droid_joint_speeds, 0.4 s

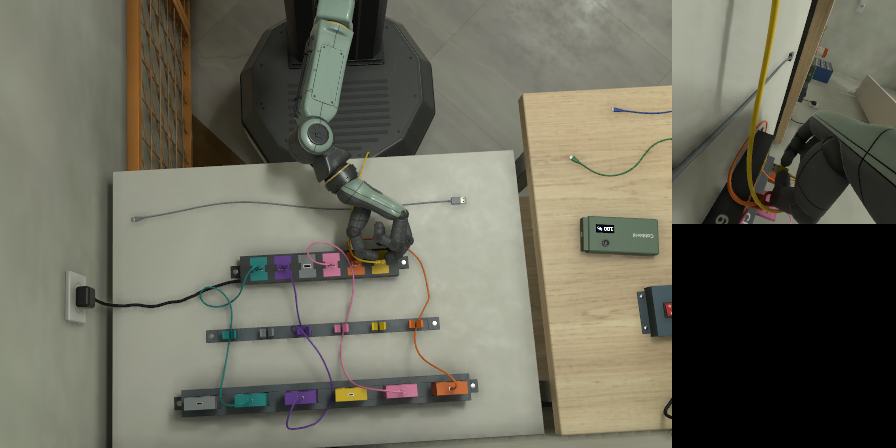R joints 13 -6 103 68 -54 -146, 622 47 909, 94 -1 -33, 4 100 6, 2, tips 22 40 130, 25 68 132, 8 54 77, -14 52 68. Torso joints 687. Base. Camera 818 -55 2269, -20 1 -98, 5 100 0

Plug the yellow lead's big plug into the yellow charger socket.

[-0.01, -0.01, -0.04, 0.02, 0.03, -0.04, 1.00, 0.000, 0.000, 0.000, 0.000, 0.000, 0.000, 0.000, 0.000, 0.000, 0.000, 0.000, 0.000, 0.000, 0.000, 0.000, 0.000]
